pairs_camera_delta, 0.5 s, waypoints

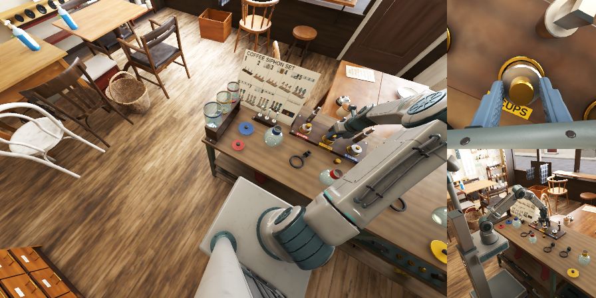R 597 -69 813, 1 30 95, 100 1 -2, 40. Base. Camera 1520, 0 -45 -89

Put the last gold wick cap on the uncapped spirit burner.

position x=+1 y=-9 z=-37 grip=+4
